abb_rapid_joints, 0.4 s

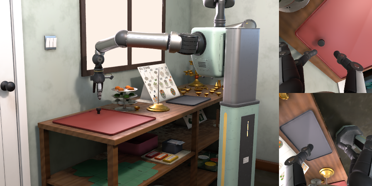R joints 127 59 -132 107 -76 15 -47, 489 -385 201, -1 0 -100, -100 0 1, 69, tips 0 -44 145, 23 102 129, 0 43 146, -23 100 131. L joints 99 48 -115 60 -76 14 79, 608 479 126, 0 -1 -100, -92 40 -1, 45, tips 0 32 145, 23 -100 131, 0 -31 147, -23 -102 129. Torso joints 731. Base. Camera -1326 1564 532, 80 -58 -17, -59 -81 0
T_ROB_R: MoveAbsJ [127.0,58.8,-131.9,107.1,-76.3,14.7,-46.7], vmax, fine, tool0;
T_ROB_R: g_MoveTo 68.7;
T_ROB_R: Set_thumb [0.0,-43.9,145.3];
T_ROB_R: Set_index [23.0,102.5,129.2];
T_ROB_R: Set_middle [0.0,42.5,146.4];
T_ROB_R: Set_ring [-23.0,100.4,131.2];
T_ROB_L: MoveAbsJ [98.6,48.2,-114.7,60.2,-76.3,14.3,79.1], vmax, fine, tool0;
T_ROB_L: g_MoveTo 45.4;
T_ROB_L: Set_thumb [0.0,32.4,144.7];
T_ROB_L: Set_index [23.0,-100.3,131.2];
T_ROB_L: Set_middle [0.0,-30.7,146.6];
T_ROB_L: Set_ring [-23.0,-102.4,129.4];
Set_torso [731.3];
Set_base [0.0,0.0,0.0];

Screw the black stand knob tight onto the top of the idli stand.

T_ROB_R: MoveAbsJ [126.9,58.9,-131.9,107.1,-76.2,14.6,-46.7], vmax, fine, tool0;
T_ROB_R: g_MoveTo 69.0;
T_ROB_R: Set_thumb [0.0,-43.6,145.3];
T_ROB_R: Set_index [23.0,102.3,129.5];
T_ROB_R: Set_middle [0.0,42.6,147.0];
T_ROB_R: Set_ring [-23.0,103.4,128.2];
T_ROB_L: MoveAbsJ [92.8,44.9,-111.8,52.2,-74.5,14.0,102.9], vmax, fine, tool0;
T_ROB_L: g_MoveTo 45.6;
T_ROB_L: Set_thumb [0.0,32.7,144.7];
T_ROB_L: Set_index [23.0,-102.7,129.0];
T_ROB_L: Set_middle [0.0,-30.4,146.5];
T_ROB_L: Set_ring [-23.0,-102.5,129.7];
Set_torso [732.2];
Set_base [0.1,-0.1,0.0];
